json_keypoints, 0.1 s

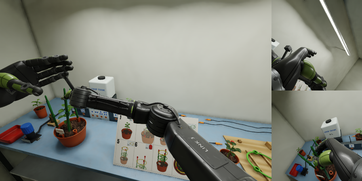R 687 160 1182, 44 79 -43, 87 -49 -1, 7, tips 15 37 124, 21 59 126, 4 59 125, -10 40 67, -21 39 60. L 400 77 1380, -33 -94 7, -90 29 -34, 96, tips 15 12 123, 21 -106 124, 4 -106 125, -13 -107 122, -28 -104 102. Base. Head -18 25. Camera 112 -27 1450, 86 -28 -43, -31 -95 0
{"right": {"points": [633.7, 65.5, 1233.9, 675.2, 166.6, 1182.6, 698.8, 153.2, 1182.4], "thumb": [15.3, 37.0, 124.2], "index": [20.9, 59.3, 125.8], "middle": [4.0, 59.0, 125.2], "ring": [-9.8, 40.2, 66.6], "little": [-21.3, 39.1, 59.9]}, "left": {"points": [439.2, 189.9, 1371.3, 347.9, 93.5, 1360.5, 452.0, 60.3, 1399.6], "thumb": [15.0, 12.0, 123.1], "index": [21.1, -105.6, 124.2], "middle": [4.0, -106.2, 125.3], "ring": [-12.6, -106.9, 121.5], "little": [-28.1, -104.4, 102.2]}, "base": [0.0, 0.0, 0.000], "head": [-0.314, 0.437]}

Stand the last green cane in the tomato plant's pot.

{"right": {"points": [633.7, 65.6, 1234.0, 678.3, 165.0, 1182.6, 695.6, 155.1, 1182.5], "thumb": [14.6, 41.1, 123.0], "index": [20.9, 58.6, 125.6], "middle": [4.2, 55.6, 123.9], "ring": [-9.8, 40.2, 66.7], "little": [-21.0, 39.1, 60.0]}, "left": {"points": [439.2, 189.9, 1371.3, 347.9, 93.4, 1360.5, 452.0, 60.2, 1399.5]}, "base": [0.1, 0.1, 0.000]}
